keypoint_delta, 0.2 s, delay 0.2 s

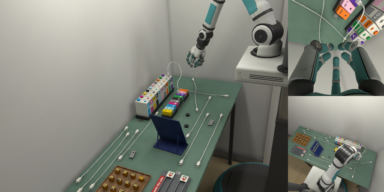R 261 735 1753, -28 89 35, -62 -45 64, 28, tips 0 -22 146, 21 -7 147, 13 18 146, -13 18 147, -21 -7 146. Base. Camera 1775, -5 48 88, 99 10 0

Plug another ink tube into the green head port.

R537497510547509443536534458t500500500i500500500m500500500r500500500l501500500
